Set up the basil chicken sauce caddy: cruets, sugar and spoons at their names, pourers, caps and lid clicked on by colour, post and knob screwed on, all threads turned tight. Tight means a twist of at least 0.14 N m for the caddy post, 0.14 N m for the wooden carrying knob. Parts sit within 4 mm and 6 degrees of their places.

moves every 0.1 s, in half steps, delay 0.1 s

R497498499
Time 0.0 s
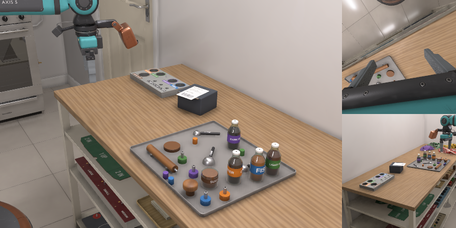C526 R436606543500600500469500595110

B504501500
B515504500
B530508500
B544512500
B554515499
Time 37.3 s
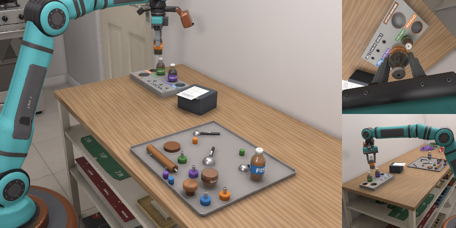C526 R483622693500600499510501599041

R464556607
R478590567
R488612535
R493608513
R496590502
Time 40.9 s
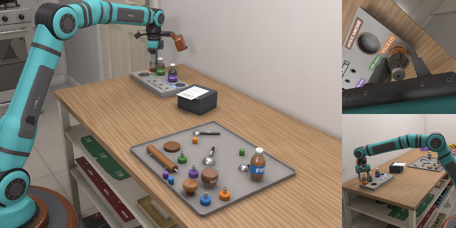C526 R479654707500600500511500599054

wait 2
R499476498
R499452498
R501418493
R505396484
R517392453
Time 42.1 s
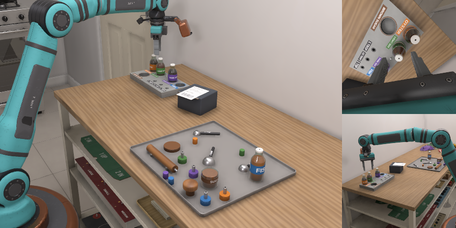C526 R486633689500600500511500599054

R565490326
R565494326500500500506
R565494326
R565496326
R565496326
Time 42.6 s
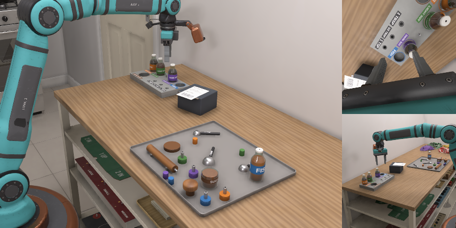C526 R499631657500600501511499599060

R565496326
R565496326
R565496326
R565496326
R565496326
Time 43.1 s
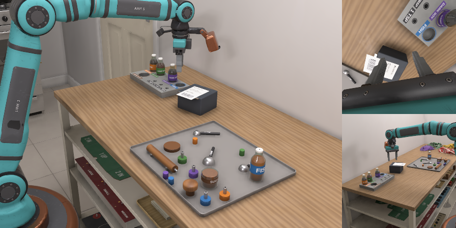C526 R511631625500600501511499599060

R565496326
R565496326
R565496326
R565496326497502499500
R565496326
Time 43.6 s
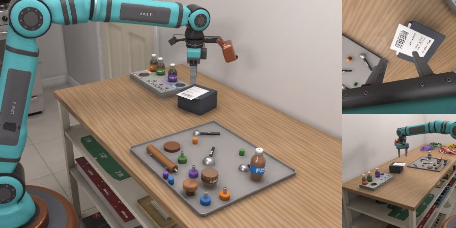C526 R523631593500600501511499599060

R565496326
R563496327
R563496327
R564496329
R566496328
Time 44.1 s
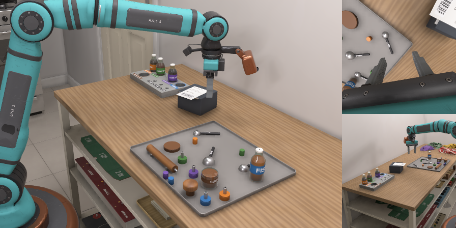C526 R535631560500600500512500599060

R566496328
R566496328
R564498329
R564496329
R564498329
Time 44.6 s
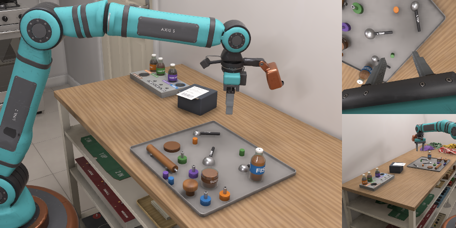C526 R548630528500600500512500599060

R563498332
R561506340
R554516354
R540530388
R527540424
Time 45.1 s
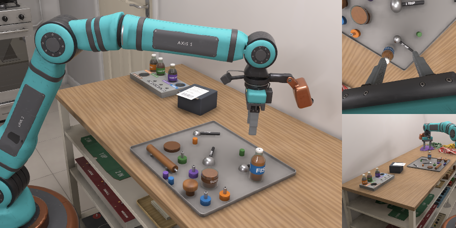C526 R560632497500600500512500599060

R513534460
hold
hold
hold
hold
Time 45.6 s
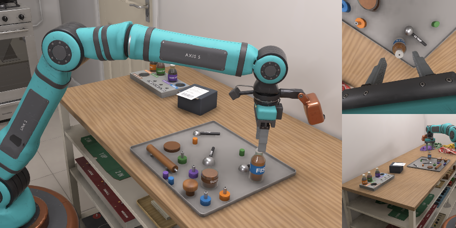C526 R562637490500600500512500599060

hold
hold
hold
R496496504
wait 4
R498514501
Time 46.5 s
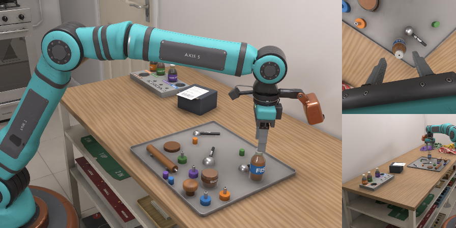C526 R562637490500600500512500599060

R499530503
R501552502
R501564502
R498566501
R498562501
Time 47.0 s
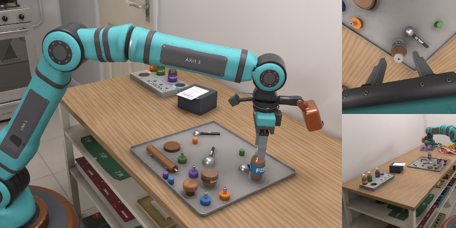C526 R563645490500600500512500599060

R496552502
R498540501
R498526501
R498512501
hold
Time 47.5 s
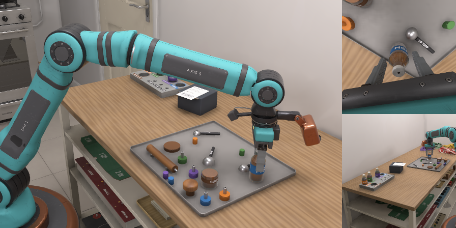C526 R563654490500600500512500599060

hold
R496498502500500500470
hold
R498496501
R498496501
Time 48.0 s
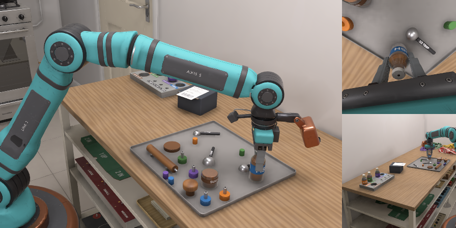C526 R563655490500600500512500599041

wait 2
R496476502
R496454509
R488430530
R480418559
R467420599
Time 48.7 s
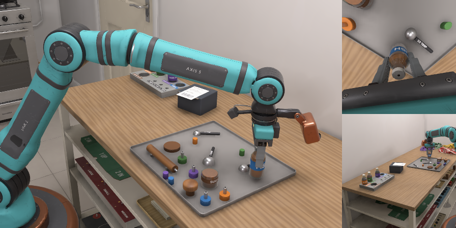C526 R562649492500600500512500599040

R456434632
R449450653
R445464666
R444474669
R443480672
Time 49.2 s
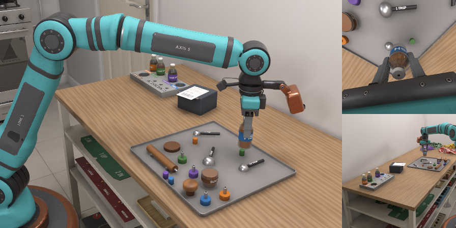C526 R554639517500600499512501599040

R443480672
R443482672
R443482672
R441482673
R442482675
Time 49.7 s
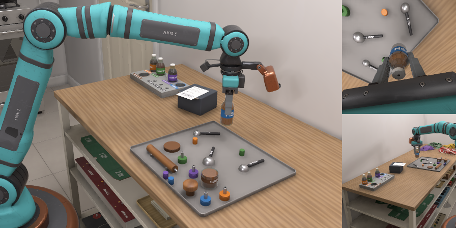C526 R544636550500600499512501599040

R442482675
R444482674
R443480672
R443482672
R443482672
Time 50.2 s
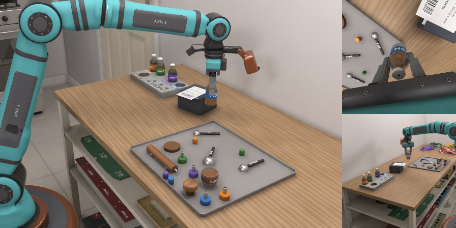C526 R534633582500600499512501599040

R443482672
R443482672
R445482671
R445484671
R445488671
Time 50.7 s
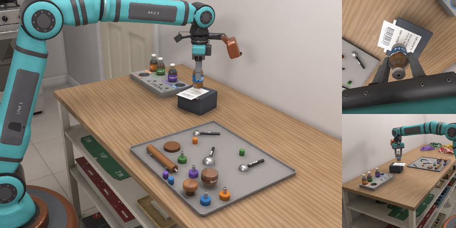C526 R524630614500600499512501599040

R443494672
R444506669
R446522664
R454548644
R461568618
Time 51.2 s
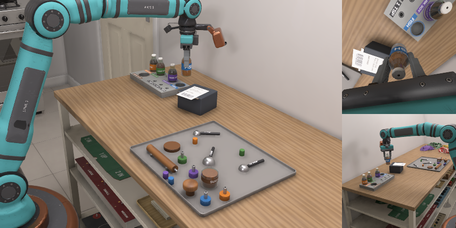C526 R514631647500600499512501599040

R474578578
R486572543
R493550517
R497528504
hold
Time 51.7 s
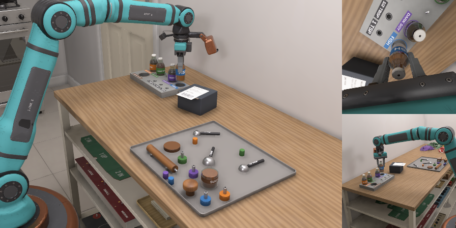C526 R510644660500600500512500599040

hold
hold
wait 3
R498496496
R499496494
hold
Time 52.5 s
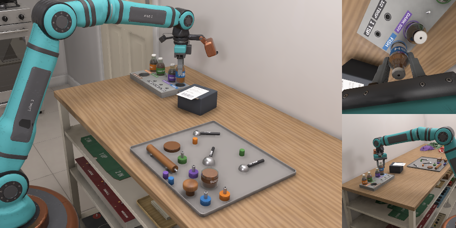C526 R510646660500600500512500599040

hold
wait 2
R499504498
R499514498
R499518498
R499520498
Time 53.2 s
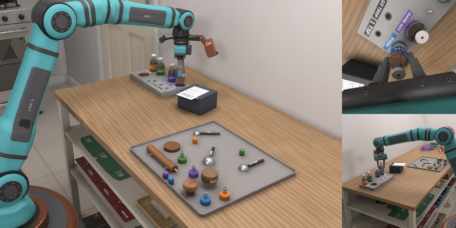C526 R510647659500600500512500599040

R499520498
R499522498
R499524498
R498524496
R498518496
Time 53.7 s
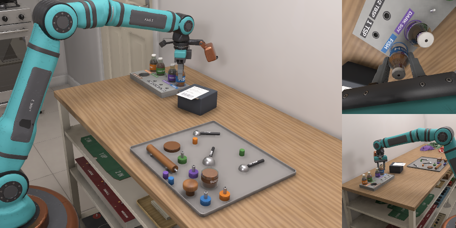C526 R510652659500600500512500599040

hold
hold
hold
R499500498500500500513
hold
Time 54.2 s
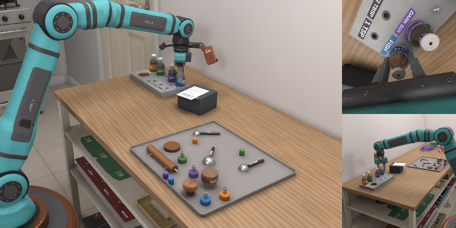C526 R510654659500600500512500599044

R499498498
hold
hold
hold
R499476498
R499452498
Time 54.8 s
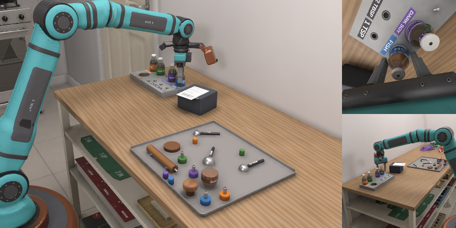C526 R510654659500600500512500599053

R499418494
R499398485
R503398452
R507412416
R512438373
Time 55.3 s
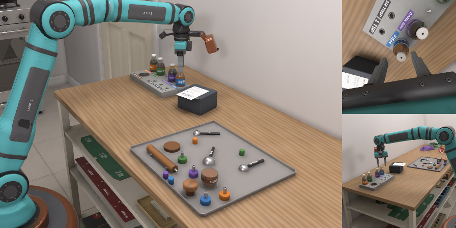C526 R511638654500600500512500599053

R514460345
R515482325
R516496318500500500512
R517504315
R518508314
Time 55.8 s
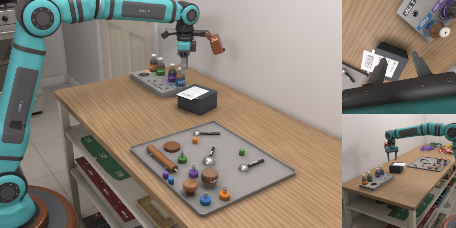C526 R514634624500600500512500599065

R518508312
R516508313
R516508313
R517510315
R517508315
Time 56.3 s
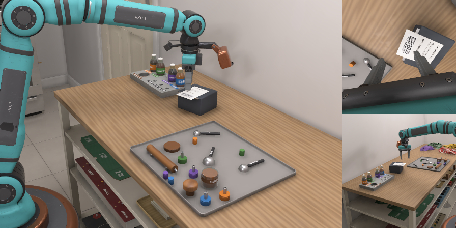C526 R517636589500600501512499599065

R517510315
R516508313
R516508313
R518508314
R518510314
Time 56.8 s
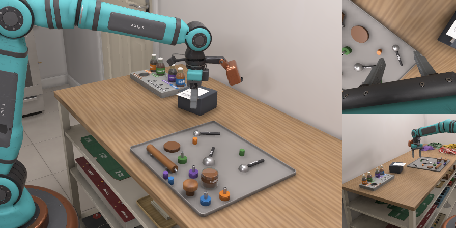C526 R520638554500600501512499599065

R518510314
R517510315497498499500
R517508315
R517508315
R517510315
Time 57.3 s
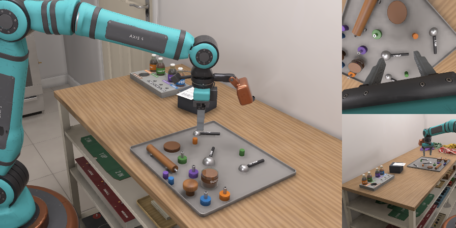C526 R524640519500600501511499599065

R518512317
R518520326
R515528343
R511538380
R507544420
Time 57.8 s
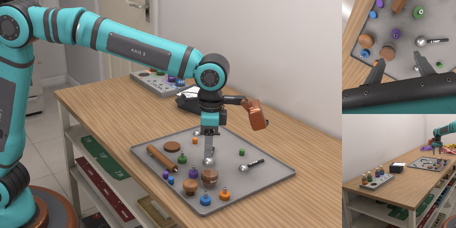C526 R527644487500600500511500599065

R504536458
hold
hold
hold
hold
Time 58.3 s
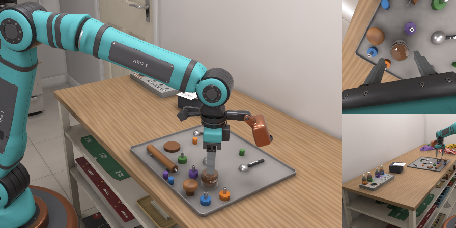C526 R527649482500600500511500599065

hold
hold
R497496504
R496496506
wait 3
R498498501
hold
hold
R500512500
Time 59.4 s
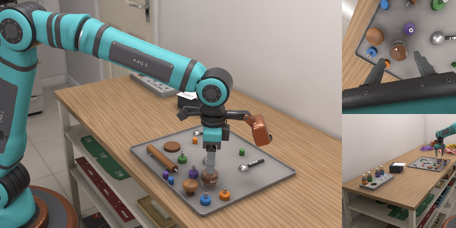C526 R527649483500600500511500599065

R500526500
R501540502
R501546502
R499544503
R498538501
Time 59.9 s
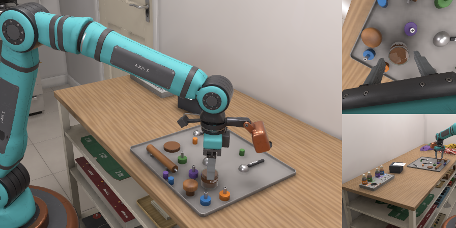C526 R528656483500600500511500599065

R498524501
hold
hold
hold
R498498501500500500470
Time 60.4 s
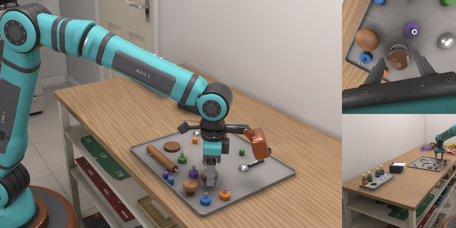C526 R528660483500600500511500599065

hold
hold
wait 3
R496478502
R496458506
R489434528
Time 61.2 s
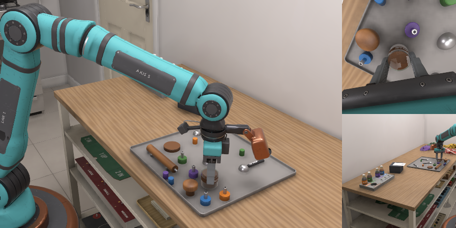C526 R528659482500600500511500599047

R481424556500498500500
R471428598
R460440630500496500500
R454460653502496499500
R450474664502496499500
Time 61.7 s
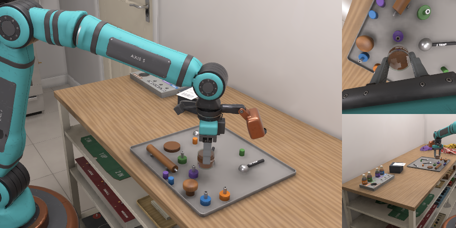C526 R524647497500600499510501600047

R448486667502494499500
R448492669
R447494670500494500500
R447496670500494500500
R448494672502494499500
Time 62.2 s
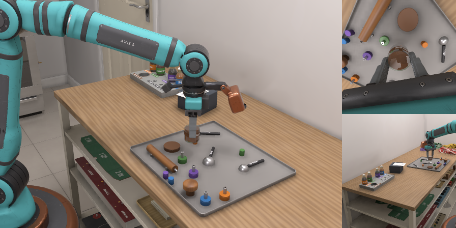C526 R515645528500600499506501600047

R448496672503494501500
R448494672503494501500
R448496672503492501500
R448496672502492499500
R449494671502492499500
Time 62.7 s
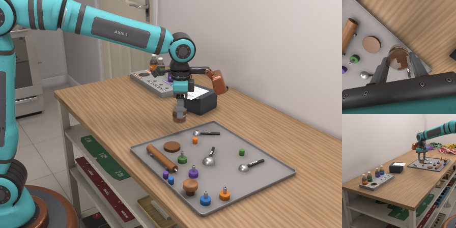C526 R506645560500600500502500600047

R448494672500492500500
R449496671501492502500
R448496669
R448496669503494501500
R449496671502494499500
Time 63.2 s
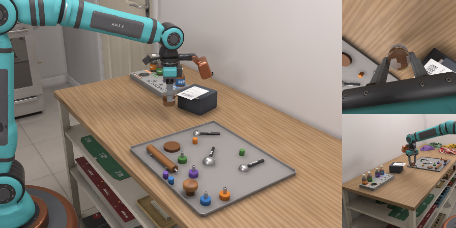C526 R497644592500600499497501600047

R448496672502492499500
R448496672502492499500
R449496671503492501500
R449496671503494501500
R449494671501494502500
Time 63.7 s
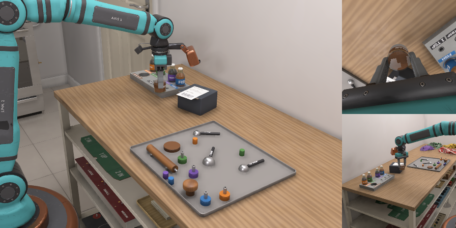C526 R487644624500600500492501600047

R449496671501494502500
R449496671501494502500
R449496671502494499500
R449496671502494499500
R448496669
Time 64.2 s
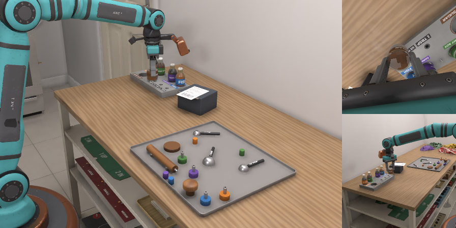C526 R478643656500600499488501599047

R450500668503496501500
R454508658501496502500
R458520640
R469532603
R480540566
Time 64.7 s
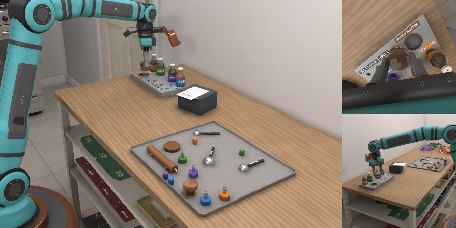C526 R470645686500600499485501599047

R489534532
hold
hold
hold
hold
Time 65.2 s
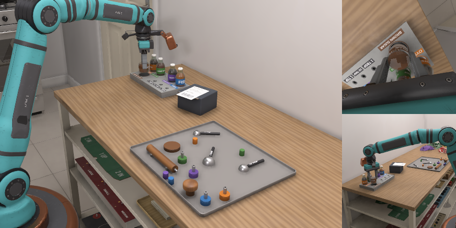C526 R468650692500600500485500599047

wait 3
R500496496
hold
hold
R500506496
R499514498
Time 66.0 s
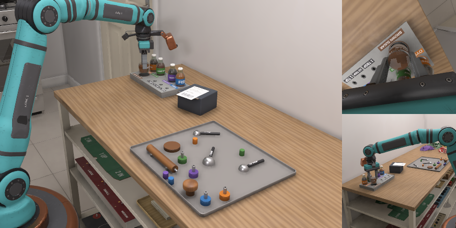C526 R468650692500600500485500599047

R499520498
R499520498
R499520498
R499522498
R499524498
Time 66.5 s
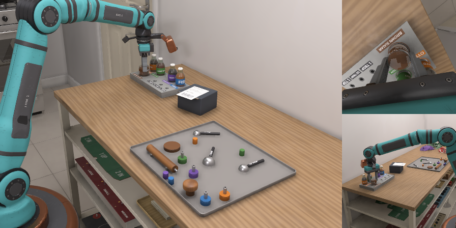C526 R468655692500600500485500599047

R499526498
R499518498
R498510496
hold
hold
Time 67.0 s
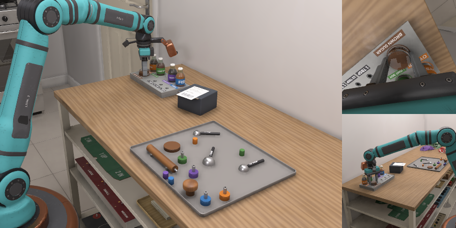C526 R468659692500600500485500599047

hold
R499500498500500500513
hold
hold
hold
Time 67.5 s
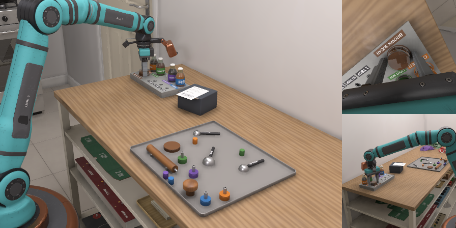C526 R468659692500600500485500599060

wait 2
R499476498
R501454493
R510430475500508500500
R521418449501516502500
R541424412500528504500
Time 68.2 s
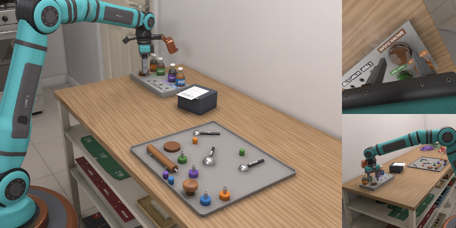C526 R469651690500600500488500599060

R556438380501538506500
R569458356499546507500
R576474343502552508500
R578486338502558508500
R577492336503562510468
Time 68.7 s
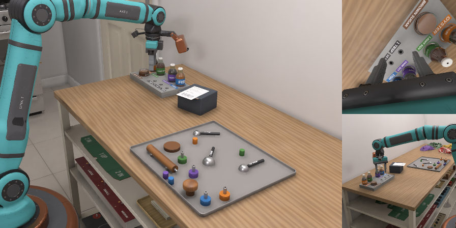C526 R481644665495600502517499599060

R578494338503566510500
R578494338503568510500
R579494337503570510500
R579494337504574509500
R580494339507576510500
